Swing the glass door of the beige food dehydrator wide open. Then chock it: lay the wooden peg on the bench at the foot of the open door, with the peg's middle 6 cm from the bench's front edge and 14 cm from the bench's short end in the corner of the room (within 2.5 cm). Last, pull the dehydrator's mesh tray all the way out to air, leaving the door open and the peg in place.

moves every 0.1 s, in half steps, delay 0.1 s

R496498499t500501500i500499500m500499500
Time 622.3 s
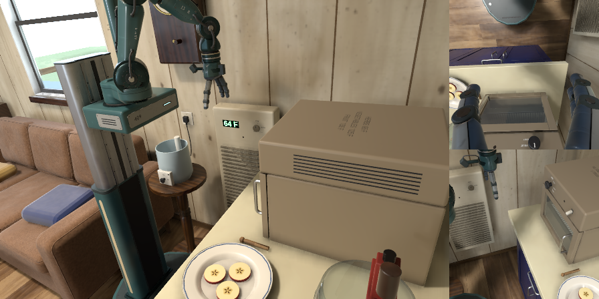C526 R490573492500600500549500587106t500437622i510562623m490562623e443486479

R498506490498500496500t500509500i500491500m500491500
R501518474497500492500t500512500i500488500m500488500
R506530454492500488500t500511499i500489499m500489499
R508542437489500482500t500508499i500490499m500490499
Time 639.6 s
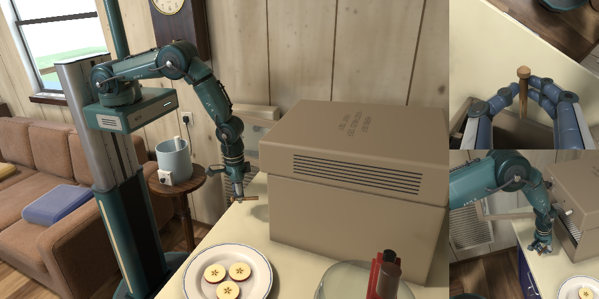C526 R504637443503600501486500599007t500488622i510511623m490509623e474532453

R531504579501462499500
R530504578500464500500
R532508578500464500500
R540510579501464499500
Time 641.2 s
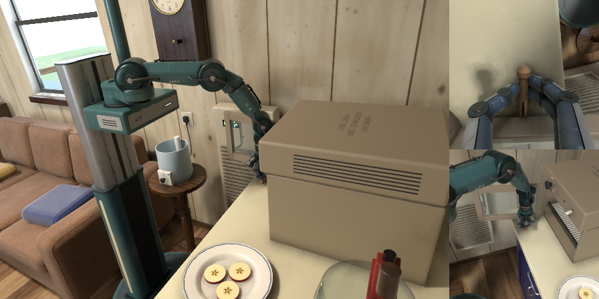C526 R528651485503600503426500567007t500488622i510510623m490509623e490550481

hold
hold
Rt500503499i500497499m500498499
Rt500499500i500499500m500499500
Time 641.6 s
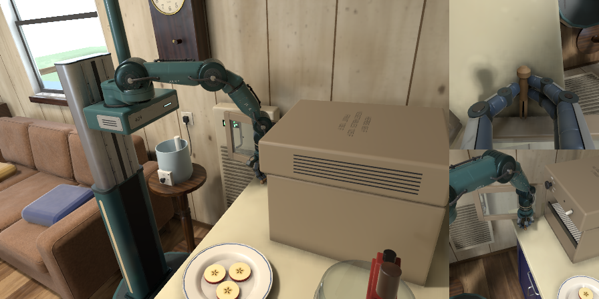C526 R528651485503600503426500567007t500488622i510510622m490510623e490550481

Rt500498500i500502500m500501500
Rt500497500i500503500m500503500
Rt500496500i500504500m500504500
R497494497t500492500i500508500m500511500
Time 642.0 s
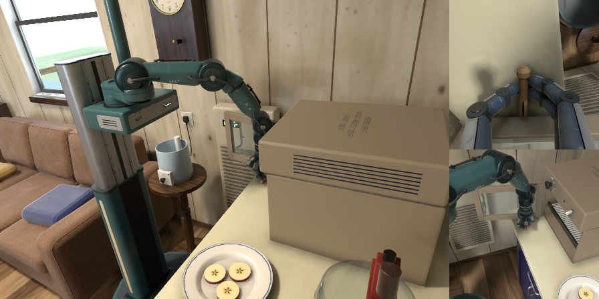C526 R528651485503600503426500567010t500486622i510512623m490511623e490550481

R496478496t500482500i500516501m500517500
R494462492t500486500
R490448481495498493500t500492500
R490442469489494488500
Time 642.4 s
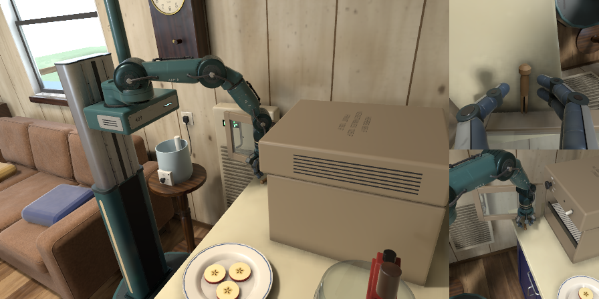C526 R528647484503600503426500567038t500472622i510524623m490525624e489546480

R491452459484490482500
R492466455481486480500
R493470454479486476500
R493472454479486476500
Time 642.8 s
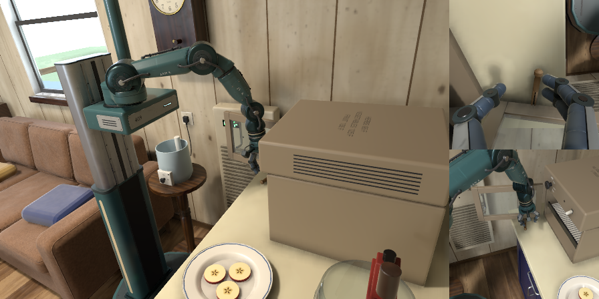C526 R527637476515599493423516561044t500470622i510528624m490529623e483535477

R493472454479486476500
R495472452480486474500
R500476452479490473500
R505480453480492471500
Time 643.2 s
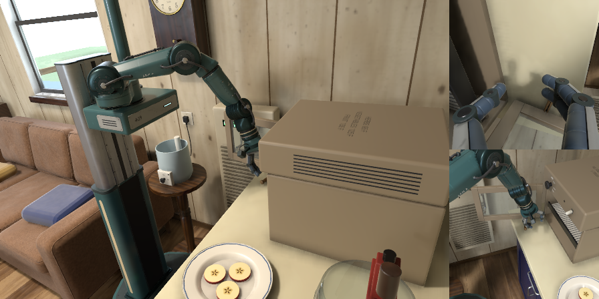C526 R526631466534592481422539549044t500470622i510529624m490529623e470534474

R512482457482494473500
R515484460483498474500
R515488465486500477500
R513492471489500479500
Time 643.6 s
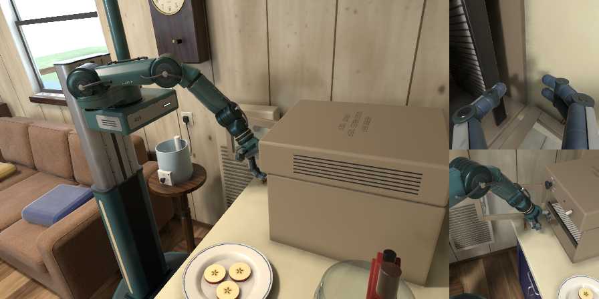C526 R529627456552580471430560539044t500470622i510529624m490529623e457543472

R509494478492500485500
R505494486494500489500
R502496491
hold
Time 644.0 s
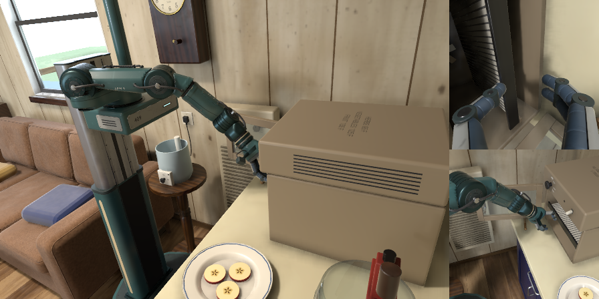C526 R532626451561572466438570535044t500470622i510529624m490529623e451550472

hold
hold
R518502492
R536504481
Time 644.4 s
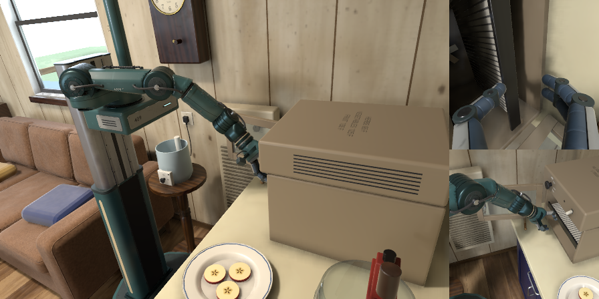C526 R532626451561571465438570535044t500470622i510529624m490529623e451550471

R544508475
R541512475
R530518481
R519524488
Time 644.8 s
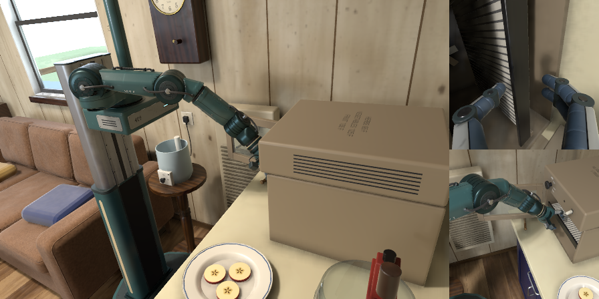C526 R542628446561571466438570535044t500470622i510529624m490529623e459553467

R510528492
R504528496
R492518503
R479506511
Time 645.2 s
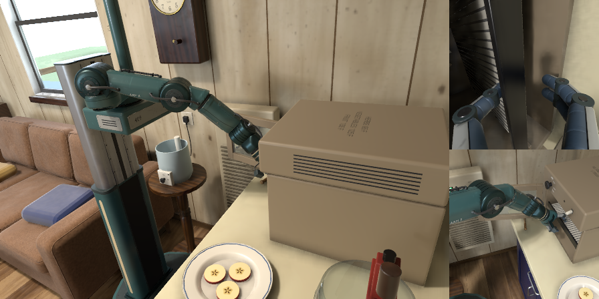C526 R544634444561571465438570535044t500470622i510529624m490529623e463559466

R461498519501500501500e468500512
R445496528502500504500t500501500
R431496538505500507500
R421496542506500508500
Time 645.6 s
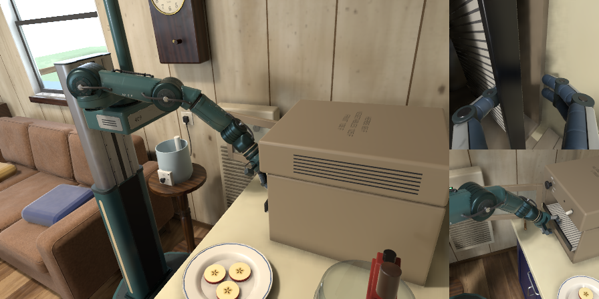C526 R535634449560573466437569535045t500469622i510529624m490529623e456558469

R416496545506500508500t500502500
R415496547505500510500
R416496548505500510500e467450537
R417496547505500510500
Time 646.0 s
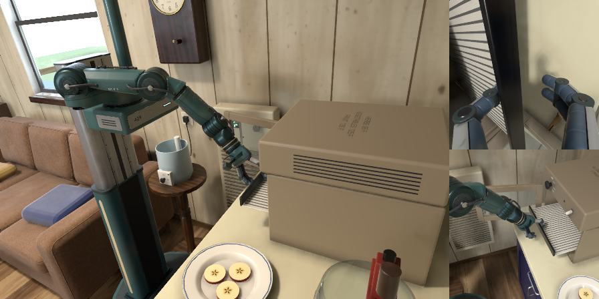C526 R517633459555578469432563538044t500470622i510529624m490529623e445551476

R420498544505500510500
R423498541505500510500t500502500
R435498536506500508500
R448500528505500507500
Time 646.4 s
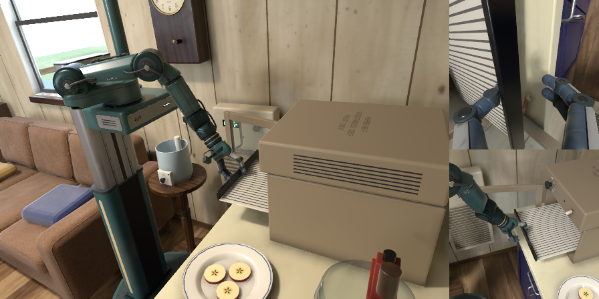C526 R500633469550582472428557540043t500470622i510529624m490529623e443538482

R461500519
R475500513
R488500505501500501500
hold
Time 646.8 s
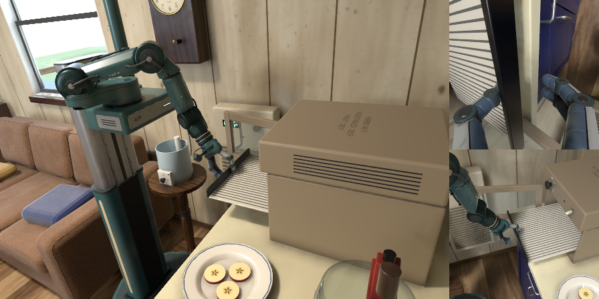C526 R494633473548583473427555541045t500469623i510529624m490529623e444532484

Rt500503499
R497500500
R497496500t500499499i500504500m500504500
R499480499t500489500i500513500m500513500e508476497
R501458499t500481499i500518500m500517500e512454495
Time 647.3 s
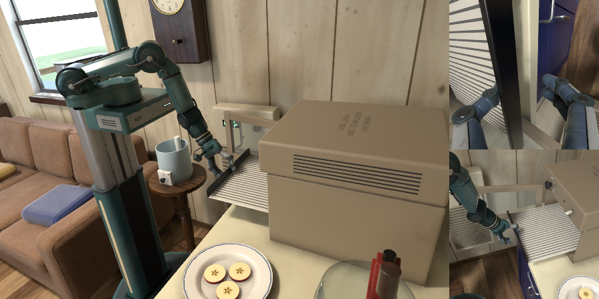C526 R493633473548584474427554541046t500468622i510529624m490529623e445532484

R501432499503500506500e512430489
R497414500506500511500t500492499i500508499e512406484
R494412500506500514500t500499500
R496420499508502515500
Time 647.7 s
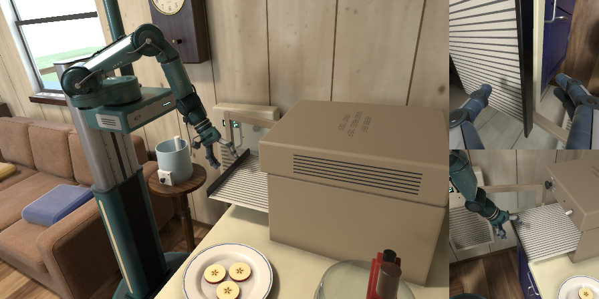C526 R493619473545586476425551542079t500451621i510546624m490545624e447517482

R496436502506502514500
R497454503505500510500
R499474501503500506500
hold
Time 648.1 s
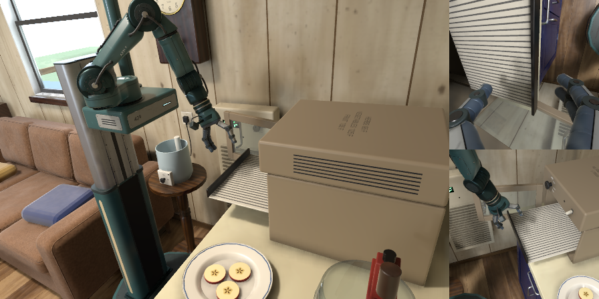C526 R492605473537591480421542544079t500452622i510547623m490546623e448502479

hold
hold
hold
hold
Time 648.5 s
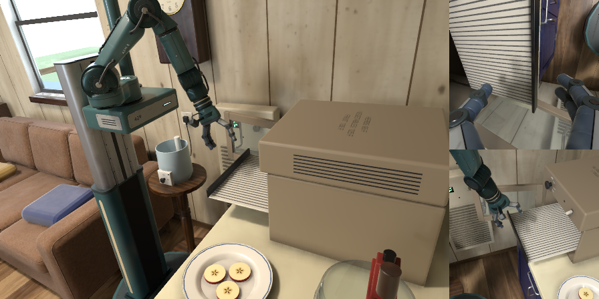C526 R492604473536591480420541545079t500452622i510547623m490546623e448500478

R496498499
hold
hold
hold
hold
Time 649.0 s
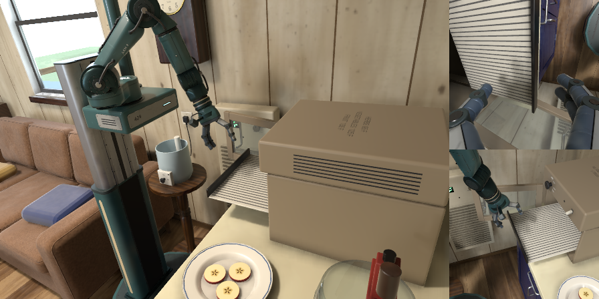C526 R492604473536591480420541545079t500452622i510547623m490546623e448500478

hold
hold
hold
hold
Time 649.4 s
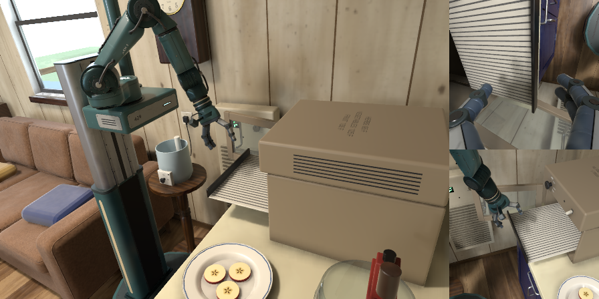C526 R492604473536591480420541545079t500452622i510547623m490546623e448500478

hold
